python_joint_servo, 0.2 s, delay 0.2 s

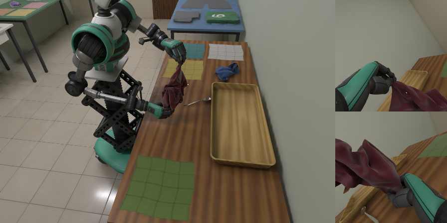R joints -35 -3 4 123 45 -7 35, 407 -202 867, 76 59 -26, 62 -79 0, 0, tips 17 48 120, 23 58 126, 5 54 123, -12 52 122, -27 54 109. L joints 57 6 -60 117 8 -78 45, 443 -172 1126, 46 -31 -83, -69 47 -55, 0, tips 15 -59 116, 25 -59 126, 4 -53 124, -12 -49 121, -27 -51 110. Torso joints 295. Base. Camera 566 -1150 1680, -14 74 -66, 99 16 -3
right.servo_j([-0.610, -0.048, 0.073, 2.138, 0.787, -0.124, 0.619])
right.gripper.move(0.000)
right.move_thumb(0.017, 0.048, 0.120)
right.move_index(0.023, 0.058, 0.126)
right.move_middle(0.005, 0.054, 0.123)
right.move_ring(-0.012, 0.052, 0.122)
right.move_little(-0.027, 0.054, 0.109)
left.servo_j([0.999, 0.101, -1.044, 2.046, 0.134, -1.359, 0.777])
left.gripper.move(0.000)
left.move_thumb(0.015, -0.059, 0.116)
left.move_index(0.025, -0.059, 0.126)
left.move_middle(0.004, -0.053, 0.124)
left.move_ring(-0.012, -0.049, 0.121)
left.move_little(-0.027, -0.051, 0.110)
torso.move(0.295)
base.move(0.000, 0.000, 0.000)

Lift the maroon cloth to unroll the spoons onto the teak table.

right.move_thumb(0.018, 0.067, 0.110)
right.move_index(0.020, 0.039, 0.118)
right.move_middle(0.005, 0.050, 0.122)
right.move_ring(-0.012, 0.051, 0.122)
right.move_little(-0.027, 0.053, 0.109)
left.move_thumb(0.019, -0.074, 0.106)
left.move_index(0.019, -0.035, 0.116)
left.move_middle(0.005, -0.045, 0.120)
